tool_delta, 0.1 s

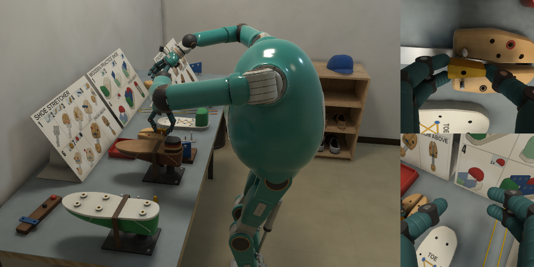R -222 613 1687, -73 64 -26, -34 0 94, 47, tips 0 -33 145, 12 32 147, -12 32 146. L -175 786 1482, -7 100 -1, -99 -7 14, 39, tips 0 28 145, 12 -28 146, -12 -27 146. Base. Camera 834, 0 48 88, 100 0 0

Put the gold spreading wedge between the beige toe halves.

R500500500500500500501t500500500i500501500m500500500 L501501501500500500485t500495499i500504499m500504499 B500500500
